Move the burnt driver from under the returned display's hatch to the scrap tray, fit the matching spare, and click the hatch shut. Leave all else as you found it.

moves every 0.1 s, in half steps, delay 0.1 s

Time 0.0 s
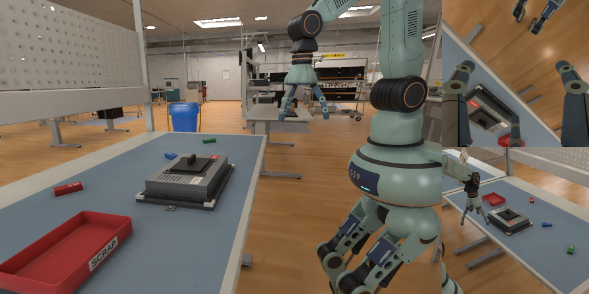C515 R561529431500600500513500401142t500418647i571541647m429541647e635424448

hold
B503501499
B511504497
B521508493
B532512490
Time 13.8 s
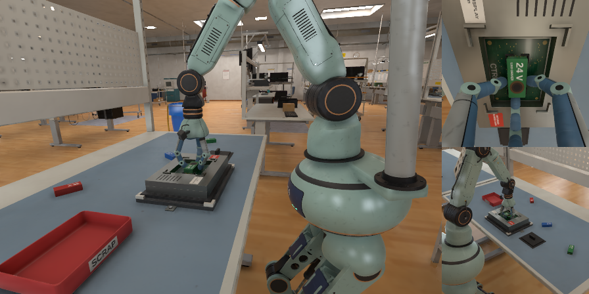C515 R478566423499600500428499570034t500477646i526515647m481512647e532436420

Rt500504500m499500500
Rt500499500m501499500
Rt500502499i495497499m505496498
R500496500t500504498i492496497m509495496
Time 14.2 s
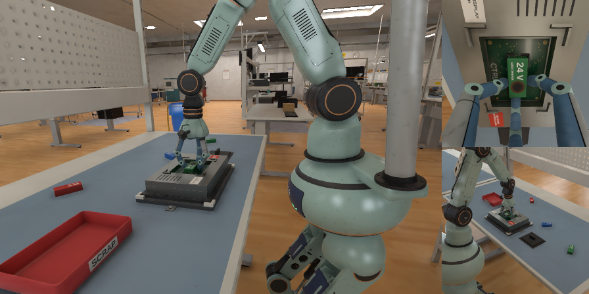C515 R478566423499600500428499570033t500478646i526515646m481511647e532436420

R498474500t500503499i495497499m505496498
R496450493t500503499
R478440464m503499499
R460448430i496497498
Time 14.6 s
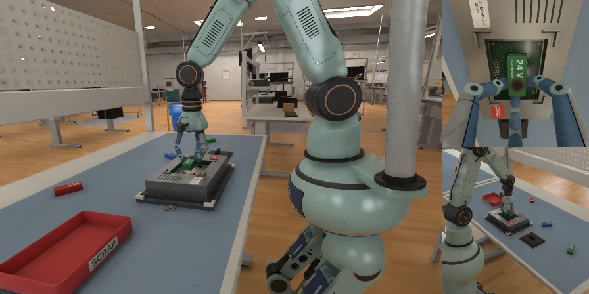C515 R475556418499600500428499570030t500479646i524514647m484510646e537433418

R443470405t500504499i496496498
R437490396i495496498m504498499
R434500391498502500500t500505498m504497498
R435502389
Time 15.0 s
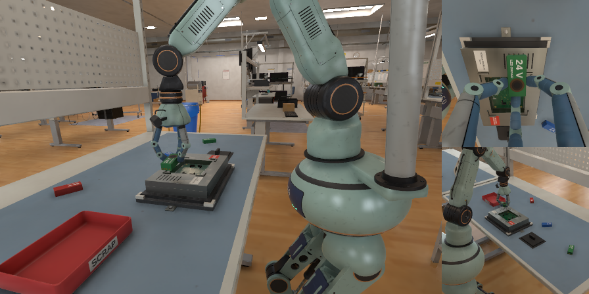C515 R464553398499600500429499570029t500479646i524514646m484510646e531437411

R435502389i494496498
R436500391
R435502389
R435502389
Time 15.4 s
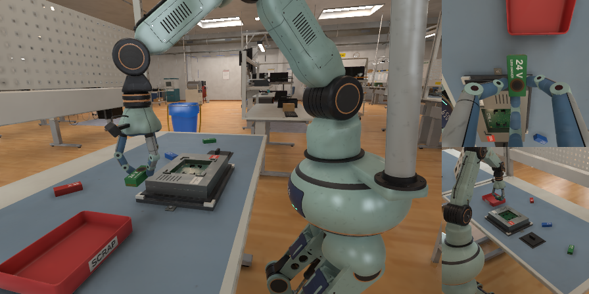C515 R448553371500600500429500570029t500479646i524514646m484509646e520447400

R434502391
R434504391500502502500i495495498
R437518396
R447532408
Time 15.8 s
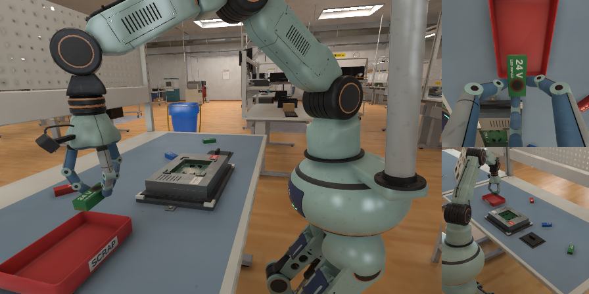C515 R436555350500600501430499571029t500479646i524513646m484509646e509463387

R464546439
R483550471
R494536492
R498516500
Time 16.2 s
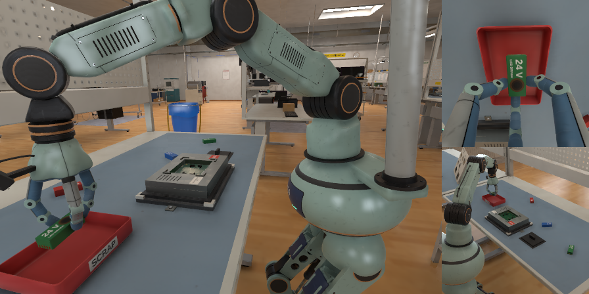C515 R431564342499600500430499571029t500479646i524513646m484509646e504475381

hold
Rt500505498i495495498m503498499
hold
hold
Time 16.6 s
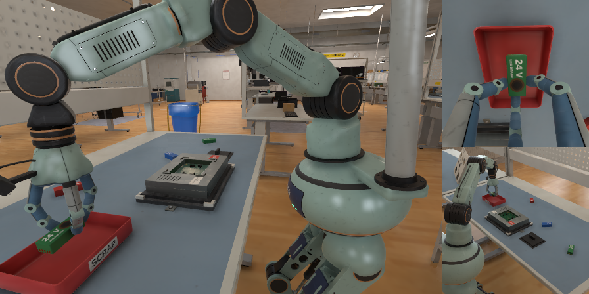C515 R431564342499600500430499571029t500479646i524513646m484510646e504475381

R500522498499498498500t500504499i496496499m500499500
R501546496499496498500
R499554496500496500500
R501548496500496500500t500504498i496496498
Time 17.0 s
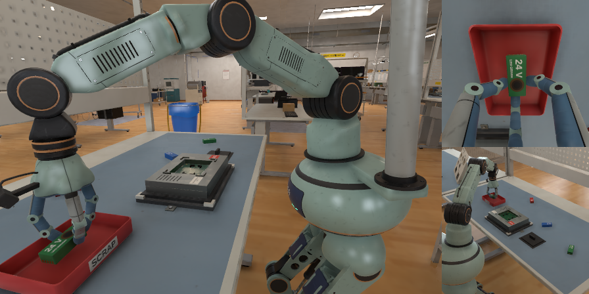C515 R431572341500600500428500570030t500479646i525513647m483510646e502479380

R502534499
R500516500
hold
Ri496496498m502498499
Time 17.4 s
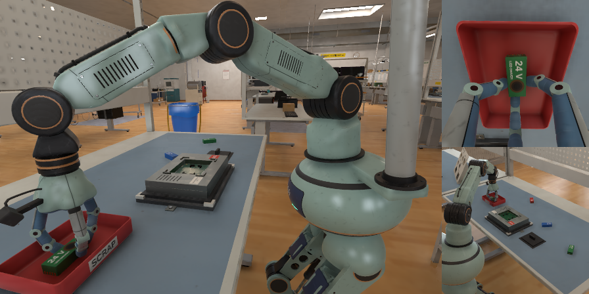C515 R431576341500600499427500569029t500479646i524513646m483509646e501481380

Rt500504499i495495498m503498499
Rt500505498
Rt500504499i496496499
Rt500501500i499499500m501500500
R500504500t500499500i501501500m499501500
Rt500497500i503502500m497502500
R500498500t500495500i504502500m495503500
R500474500t500482500i514508500m483510500
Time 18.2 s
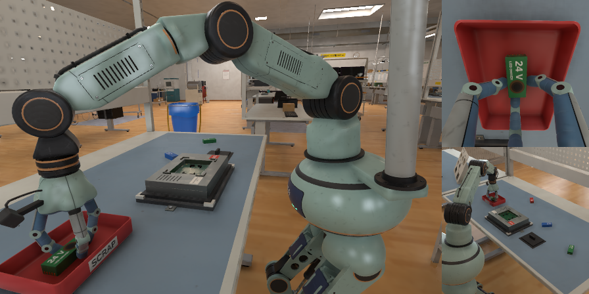C515 R431576341500600500427501569035t500476646i527515646m481511646e501481380

R500446502t500485500i512507500
R504420517t500490500i505503500
R511408540500504500500m495503500
R520430575500510500500
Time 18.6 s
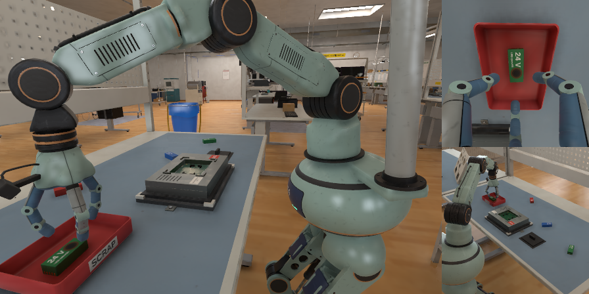C515 R432561345500600499428500570064t500461646i536520646m466519646e505471384

R530464604500516498500
R534486620500518498500
R534496622500518498500
R532500619502518499500
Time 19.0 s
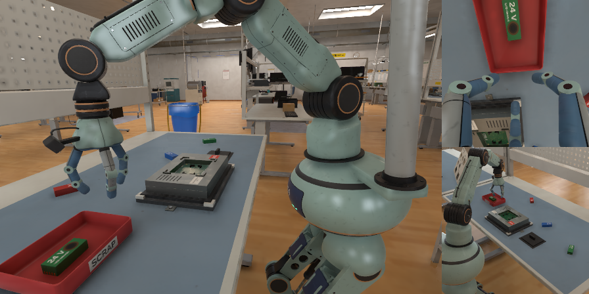C515 R439556369500600499437501578064t500461646i535520646m466520646e512455397

R532500619502518499500
R534498622502518500500
R534498622500518500500
R534500620500516498500
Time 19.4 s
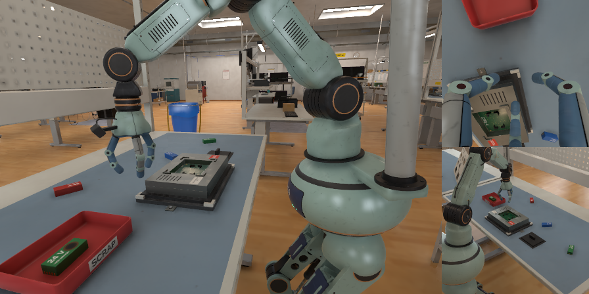C515 R447556399500600499450501587064t500461646i535520646m466520646e518446409

R532500619502516499500
R534500622502518499500
R534500622500518500500
R534500620500518500500
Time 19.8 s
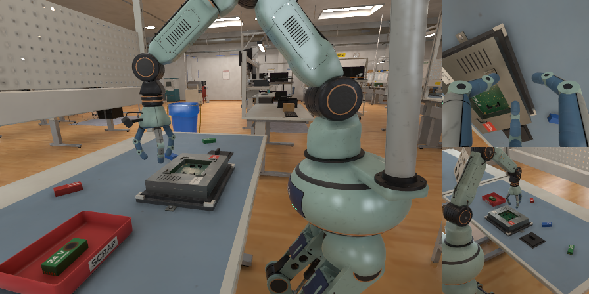C515 R454556425500600499461501592064t500461646i535520646m466520646e523442420

R532500619502518499500
R532500619502518499500
R534500622502516499500
R532500619502516499500
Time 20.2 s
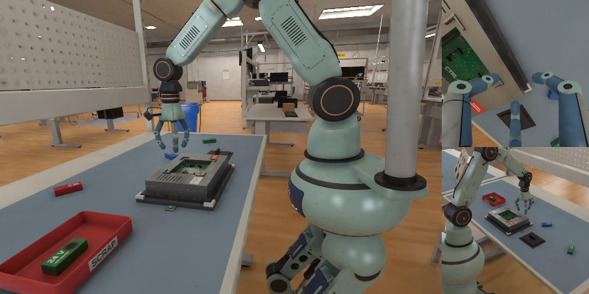C515 R461556452500600499474501597064t500461646i535520646m466520646e526440429

R532500619502518500500
R532500619502518500500
R534500622502518499500
R534500622500518498500
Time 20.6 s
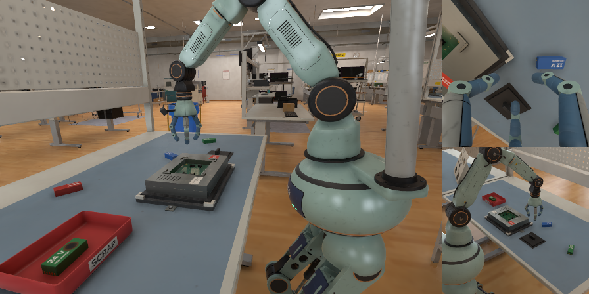C515 R468556475500600499486501599064t500461646i535520646m466520646e528442440

R532500619500516500500
R532500619502516500500
R532502619502518499500
R532502621502518499500
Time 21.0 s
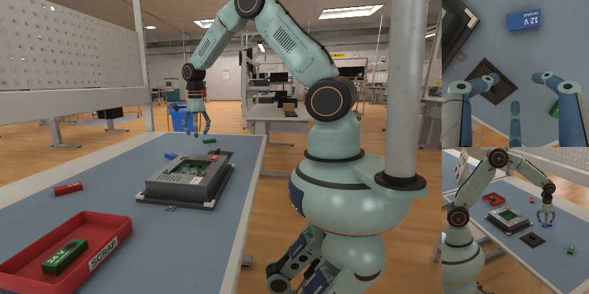C515 R475556501500600499499501600064t500461646i535520646m466520646e528446452

R533500624502518500500
R534500620502518500500
R533502617502516500500
R532502619502516500500
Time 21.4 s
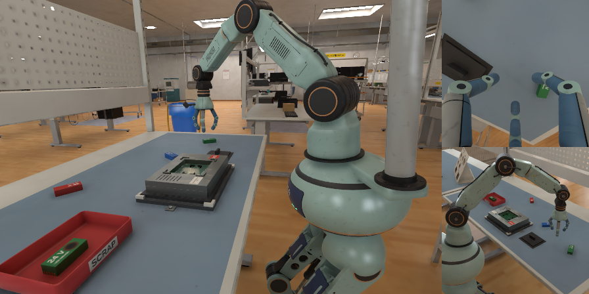C515 R482556527500600499512501599064t500461646i535520646m466520646e529455467

R531508615502518500500
R524532593502514499500
R517556564502510499500
R508564533
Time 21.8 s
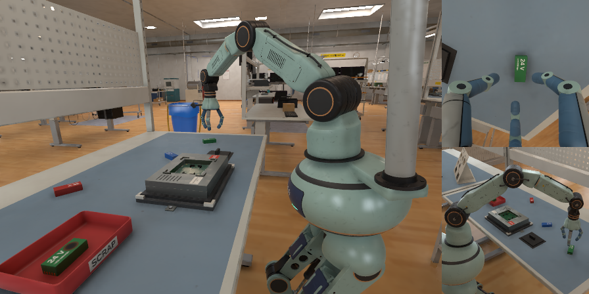C515 R488564548500600499523501597064t500461646i535520646m466520646e530467480

R503556513
R500536502
R500516500
R500504498
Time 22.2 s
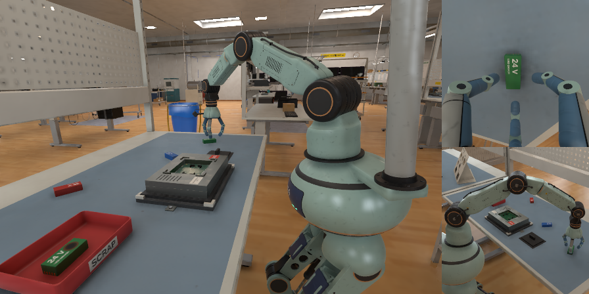C515 R488571549500600500523500597064t500461646i535520646m466520646e529472482

hold
hold
hold
R503506495t500504500i496498500m504498500
R507514489500502502500
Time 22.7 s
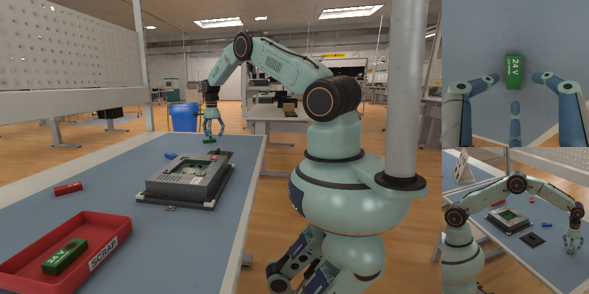C515 R488571549500600500523500597062t500461646i535519646m466519646e529471482

R504520491t500504500i496498500m504498500
R503522497t500504500i496498500m504498500
R500522500t500504500i496498500m504498500
R500518500t500504500i496498500m504498500
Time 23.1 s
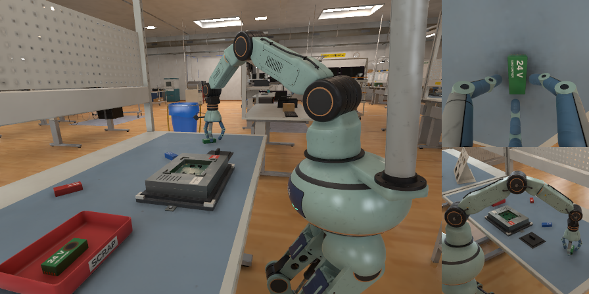C515 R489576548499600500523500597051t500467646i529517646m471517646e529472482

R500510500t500504500i496498500m504498500
Rt500504500m504498500
Rt500504500i497498500m504498500
Rt500504500i497498500m504498500
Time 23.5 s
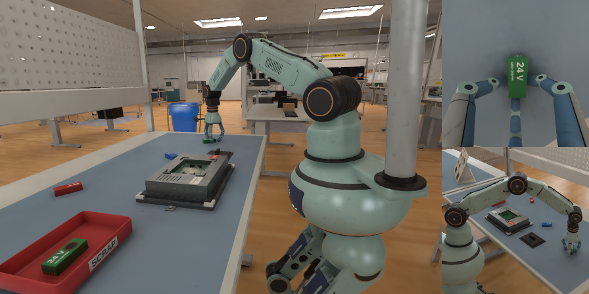C515 R489577548499600500523500597040t500473646i525515646m476514646e529473483

Rt500504500i496498500m504498500
Rt500504500m504498500
Rt500504500i496498500m504498500
Rt500499500i501500500m504497500
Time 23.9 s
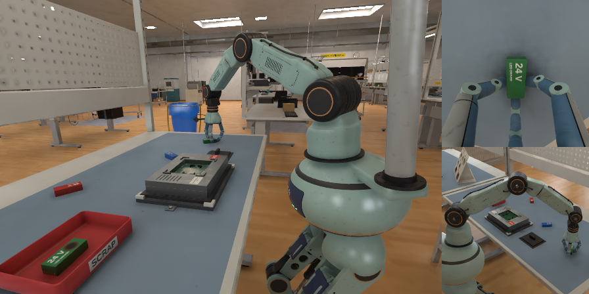C515 R489577548499600500523500597032t500476647i523514647m481512646e529473483

Rm504497500
Rt500503499i497498499m502498499
Rt500507498i493496497m504497497
Rt500505499i494497498m503499498
R500496500m503498498
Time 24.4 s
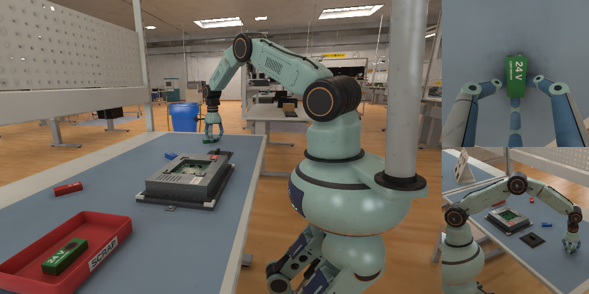C515 R489577548499600500523500597030t500477646i522513646m483510646e529473483

R500474500i496496499
R500444498m503498499
R499414489i495496498
R497398472498496500500t500504498
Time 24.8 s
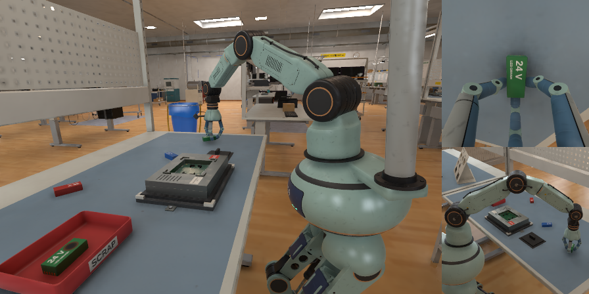C515 R489569547499600500523500597030t500477647i522513646m483510645e530467480

R494416435498484500500t500505498i494496498
R492450401500474498500m504498498
R489476380500468498500t500505498
R488492373498468500500i494495497
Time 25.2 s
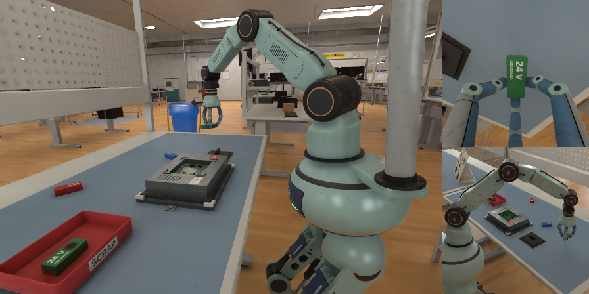C515 R487554531500600501510499599029t500477646i522513646m483510645e532451465

R488500373498470500500
R488500373498470500500
R489500371498470500500
R489500371498468500500
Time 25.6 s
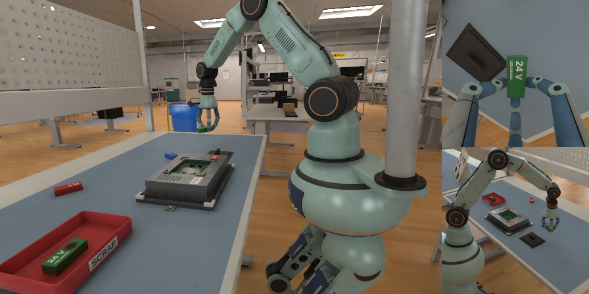C515 R485553504500600500486500599029t500477646i522513646m483510645e534441449

R488500373498468500500
R488500373498470500500
R490498376498470500500
R488498373498470500500
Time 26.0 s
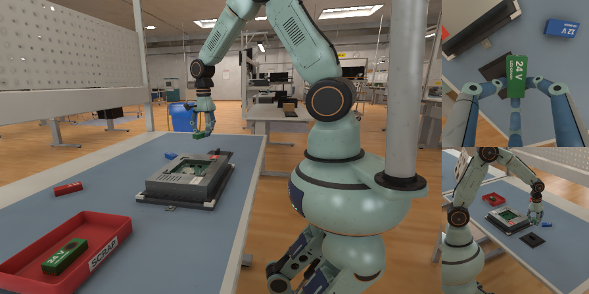C515 R483554476500600501464499593029t500477646i522513646m483510645e537435436

R488500373498470500500
R488500373496470499500
R488500373496470499500
R488502373498470500500
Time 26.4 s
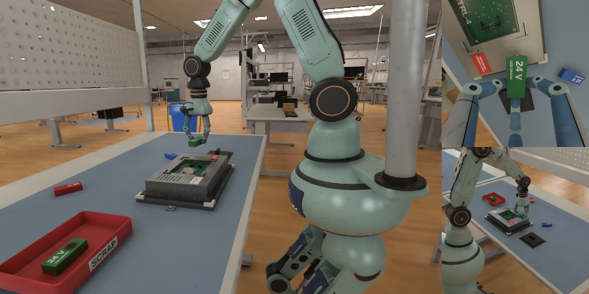C515 R480553448500600500444500583029t500477646i522513646m483510645e540432426

R489512380498470501500
R488526390498472501500
R492540432498484500500
R496548474498494500500
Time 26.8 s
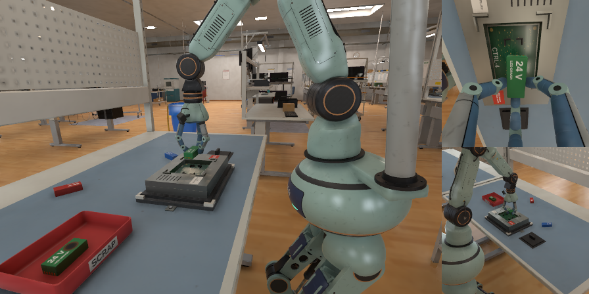C515 R478557424500600501428500569029t500477646i522513646m483510645e537433419

R499536496m503499499
R500516500
R500504500
hold
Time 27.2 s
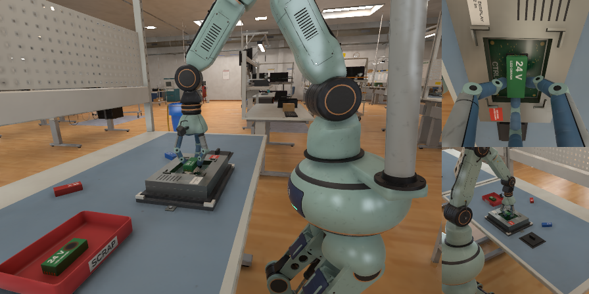C515 R478563423500600500427500568029t500477646i522513646m483510645e534435419

hold
hold
R500500500
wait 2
R499502504
R500504506
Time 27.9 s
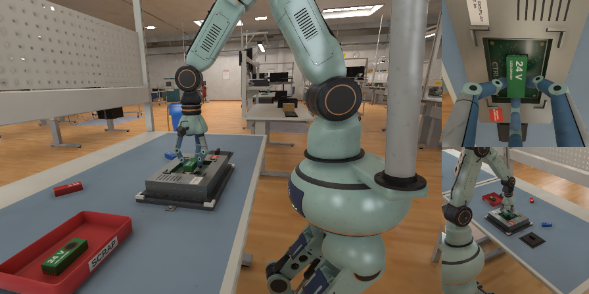C515 R478564423500600500427500568029t500477646i522513646m483510645e533435420

R501506504
R500506500
R500508500
R500510500
